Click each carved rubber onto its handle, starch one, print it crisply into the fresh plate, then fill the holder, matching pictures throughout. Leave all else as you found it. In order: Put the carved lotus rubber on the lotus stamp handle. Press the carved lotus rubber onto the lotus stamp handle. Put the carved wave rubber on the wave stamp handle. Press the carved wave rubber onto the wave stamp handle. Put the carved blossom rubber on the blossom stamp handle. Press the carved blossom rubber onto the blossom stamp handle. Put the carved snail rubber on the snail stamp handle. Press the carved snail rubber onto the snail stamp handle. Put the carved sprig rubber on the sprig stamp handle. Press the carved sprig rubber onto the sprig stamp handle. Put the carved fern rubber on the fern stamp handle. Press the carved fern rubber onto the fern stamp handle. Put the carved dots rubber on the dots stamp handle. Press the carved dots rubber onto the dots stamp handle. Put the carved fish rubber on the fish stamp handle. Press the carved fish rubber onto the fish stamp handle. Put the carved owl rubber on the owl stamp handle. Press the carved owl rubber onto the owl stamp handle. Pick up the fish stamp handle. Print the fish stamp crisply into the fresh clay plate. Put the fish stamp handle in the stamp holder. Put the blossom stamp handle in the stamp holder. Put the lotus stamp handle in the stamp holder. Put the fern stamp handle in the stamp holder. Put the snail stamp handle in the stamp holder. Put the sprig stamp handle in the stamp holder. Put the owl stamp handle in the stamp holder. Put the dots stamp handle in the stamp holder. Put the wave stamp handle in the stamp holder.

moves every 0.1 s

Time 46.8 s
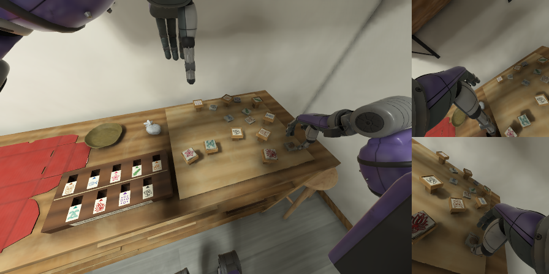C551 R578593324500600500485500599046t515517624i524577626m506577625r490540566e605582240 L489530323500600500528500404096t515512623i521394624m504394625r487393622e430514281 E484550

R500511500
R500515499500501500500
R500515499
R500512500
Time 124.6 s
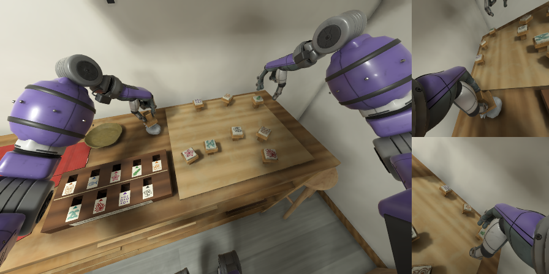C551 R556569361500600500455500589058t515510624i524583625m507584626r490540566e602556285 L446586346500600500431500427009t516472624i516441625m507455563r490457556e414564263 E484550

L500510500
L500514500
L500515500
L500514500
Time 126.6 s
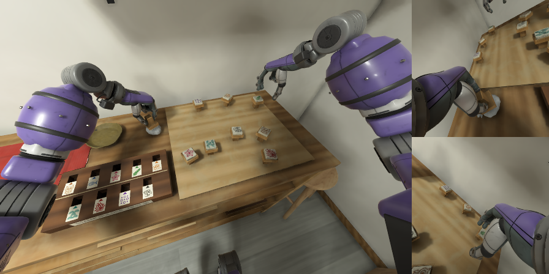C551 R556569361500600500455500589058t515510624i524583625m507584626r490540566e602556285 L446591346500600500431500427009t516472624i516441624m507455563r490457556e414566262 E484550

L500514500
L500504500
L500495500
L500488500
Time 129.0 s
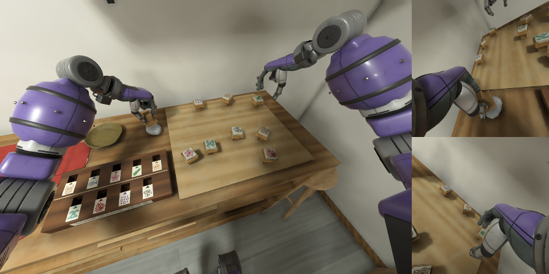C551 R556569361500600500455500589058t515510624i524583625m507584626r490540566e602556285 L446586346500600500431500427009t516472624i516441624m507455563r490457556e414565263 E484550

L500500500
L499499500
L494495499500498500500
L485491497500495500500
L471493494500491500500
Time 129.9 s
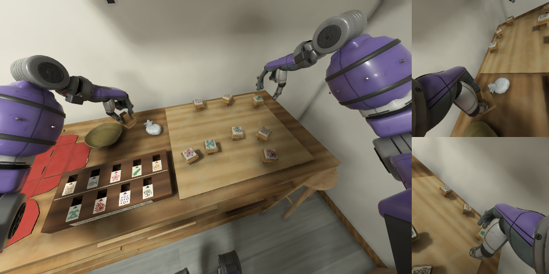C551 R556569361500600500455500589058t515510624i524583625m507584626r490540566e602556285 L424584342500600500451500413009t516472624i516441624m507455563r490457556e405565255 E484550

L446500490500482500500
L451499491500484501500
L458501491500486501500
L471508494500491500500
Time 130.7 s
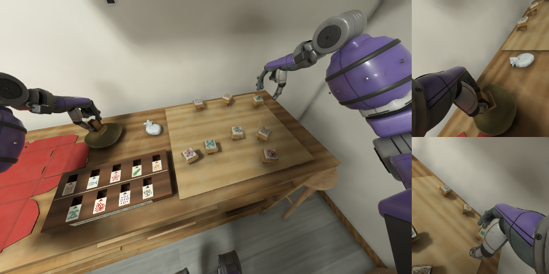C551 R556569361500600500455500589058t515510624i524583625m507584626r490540566e602556285 L399588337500600500477500403009t516472624i516441624m507455563r490457556e398565245 E484550

L501500500
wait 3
L500505500499500499500
L500509500499500498500
L500512500
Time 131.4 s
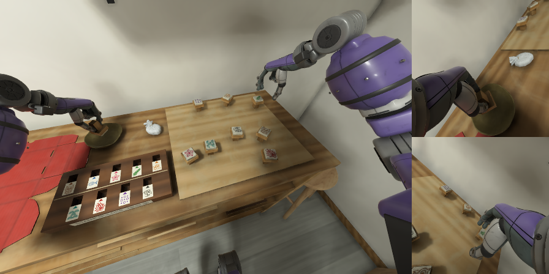C551 R556569361500600500455500589058t515510624i524583625m507584626r490540566e602556285 L399589337501600499477499403009t516472624i516441624m507455563r490457556e398566246 E484550

L500511500
L500510500
L500509500
L500511500
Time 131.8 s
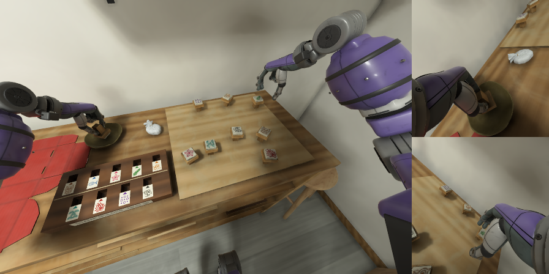C551 R556569361500600500455500589058t515510624i524583625m507584626r490540566e602556285 L399594337501600499477500403009t516472624i516441624m507455563r490457556e399567245 E484550

L500511500
L500501500
L500489500
L500482500t501483495i503515495
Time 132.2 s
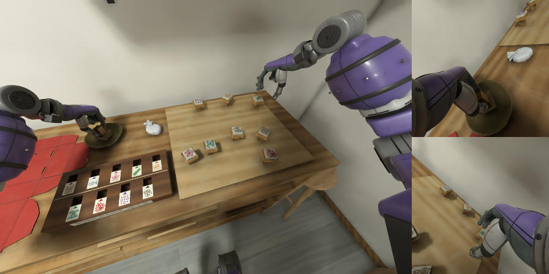C551 R556569361500600500455500589058t515510624i524583625m507584626r490540566e602556285 L399594337501600499477500403009t516472624i516441624m507455563r490457556e399568245 E484550

L500478500
L500471500
L500463500
L500461500
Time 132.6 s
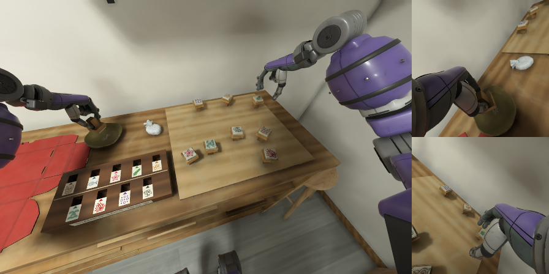C551 R556569361500600500455500589058t515510624i524583625m507584626r490540566e602556285 L399583337501600499477500403009t515472624i517440625m506455563r490457556e397563247 E484550

L500466500
L500480500
L500493500
hold
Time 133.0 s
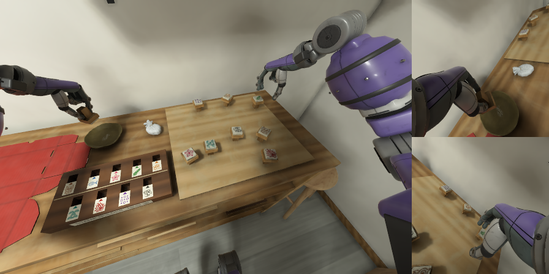C551 R556569361500600500455500589058t515510624i524583625m507584626r490540566e602556285 L399574337501600499477500403009t515472624i517440625m506455563r490457556e397559249 E484550

hold
R492498495497502505500 L501489500500500499500
R483496490494503510500 L503478499499499497500
R473494485490505516500 L511472496498496491500
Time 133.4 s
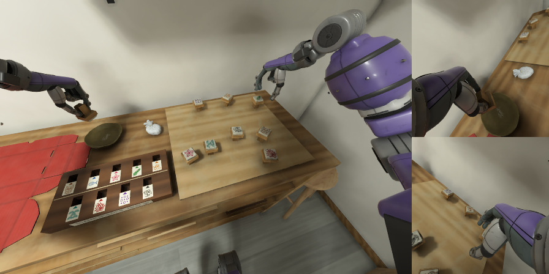C551 R552568359493600496457500590058t515510624i524583625m507584626r490540566e602557285 L400569337503600499478500403009t515472624i517440625m506455563r490457556e397557251 E484550

R466493482487506520500 L520476492497492483500
R460492479485507523500 L527482489496490477500
R458492477484508524500 L530491488496489475500
R457493476484508524500 L531495487495488474500e503518490
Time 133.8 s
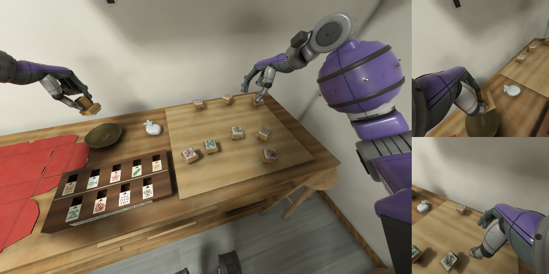C551 R538565352467593482464506593058t515510624i524583625m507584626r490540566e597562286 L409562333527596496488500401009t515472624i517440625m506455563r490457556e398559251 E484550

R458493476484508524500 L531496487495488474500
R458493476484508525500 L531496486495488473500
R457494476484508525500 L533497486496488473500
R458494476485508524500e479532488 L532497486496489474500
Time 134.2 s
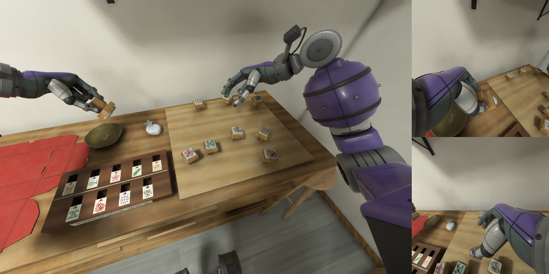C551 R519561341435569468471516594058t515510624i524583625m507584626r490540566e591572284 L424560328561579499505495400009t515472624i517440625m506455563r490457556e400569245 E484550

R457494475485508524500 L532498487495489474500t503483495
R457494475484508525500 L532498487495488474500
R457495476484508525500 L533498486495488473500
R460495477486507523500 L534498485496489474500
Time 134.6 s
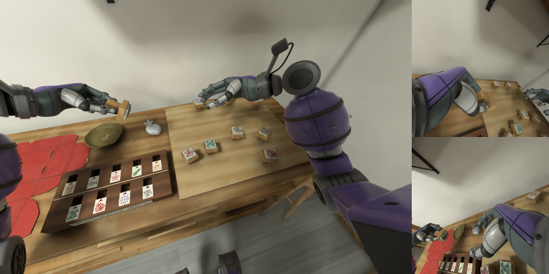C551 R501557331413535466474528593058t515510624i524583625m507584626r490540566e581586276 L438557323585552507518484403009t516471624i517440625m506455563r490457556e407581238 E484550

R462496478487506520500 L534498485496489474500
R470497482490505516500 L533498486496489475500
R478498487492504512500 L531499487496489476500
R487499493495503507500 L529499488496491478500
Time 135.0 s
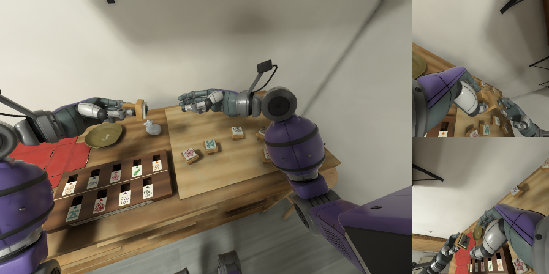C551 R486555322405505470474536589058t515510624i524583625m507584626r490540566e570596268 L452555317596519520525471408009t516471624i517440625m506455563r490457556e420594229 E484550

R495499497498501503500 L524498491497493483500
L520499497498496490500
L519500502
L517500505
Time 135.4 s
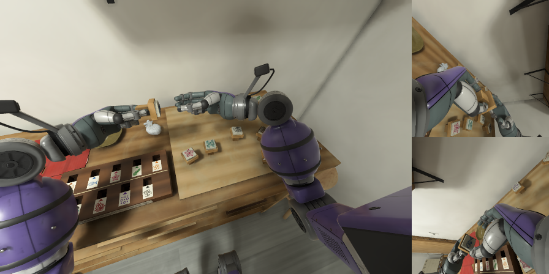C551 R484554321404499471473538589058t515510624i524583625m507584626r490540566e569597267 L462554315596500529527462411009t516471624i517440625m506455563r490457556e429599226 E484550

L516500505
L510500503
L504500501
hold
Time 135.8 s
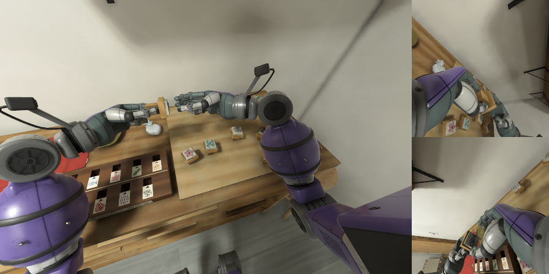C551 R484554321404499471473538589058t515510624i524583625m507584626r490540566e569597267 L467554316596500529527462411009t516471624i517440625m506455563r490457556e431599228 E484550

hold
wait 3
R495500498500501500500
R490499495500502501500
R486498493500502502500
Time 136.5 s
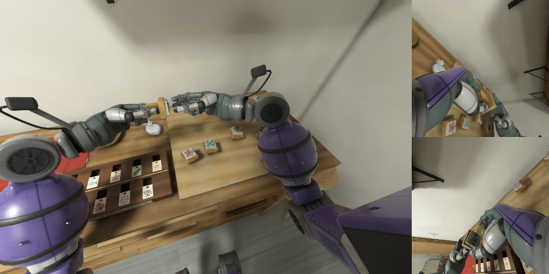C551 R482554321404499473474537589058t515510624i524583625m507584626r490540566e567597266 L467554316596500529527462411009t516471624i517440625m506455563r490457556e431599228 E484550

R485499493500502502500
R485499495
R487499496
R491499498
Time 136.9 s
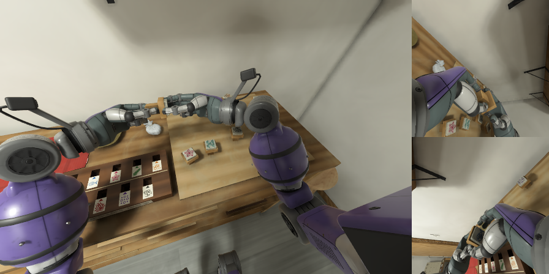C551 R476553318403497474475537590058t515510624i524583625m507584626r490540566e563599265 L467554316596500529527462411009t516471624i517440625m506455563r490457556e431599228 E484550

R494500498
Lt504483495
hold
hold
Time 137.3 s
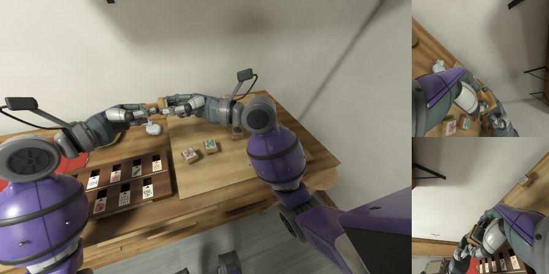C551 R475553318403497474475537589058t515510624i524583625m507584626r490540566e562599266 L467554316596500529527462411009t518471624i517440625m506455563r490457556e431599228 E484550

Rt500506500i500495500m500495500
Lt501484495i502517494
Rt500506500i500495500m500494500
Rt500504500i500495500m500494500
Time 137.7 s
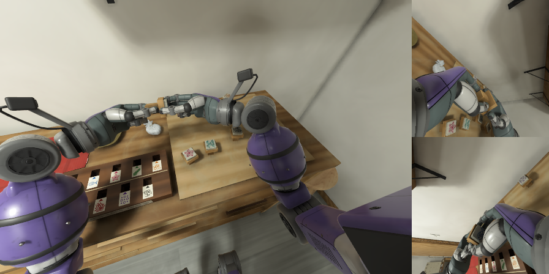C551 R475553318403497474475537589047t515516625i524578625m507578626r490540566e562599266 L467554316596500529527462411009t518471624i517440625m506455563r490457556e431599228 E484550

Rt500504500i500495500m500494500
Rt500504500i500495500m500494500
Rt500504500i499500500m500499500
Rt499500500i499500500m500498499
Rt500507498i499496499m499495498r500500499
Rt501515497i500491499m499491497r500500497
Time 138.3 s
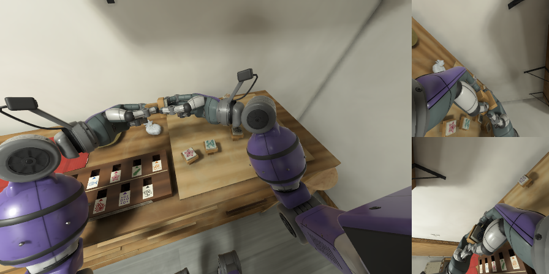C551 R475553318403497474475537589040t515519625i523575625m507574626r490540566e562599266 L467554316596500529526462411009t518472624i517440625m506455563r490457556e431599228 E484550

Rt501520495i500489498m499489496
Rm500489497r500500497 Lt500483495
R500500500i499490498r500500497
hold
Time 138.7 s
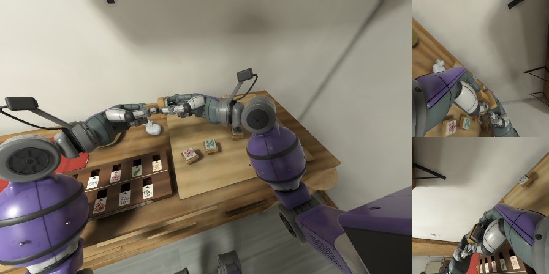C551 R475553318403497474475537590037t515521624i524573625m507573625r490541562e562599266 L467554316596500529526462411009t517472624i517440625m506455563r490457556e431599228 E484550

Rr500500497
Rt502519496m499489497
Rr500501497
Lt500492498i501509497
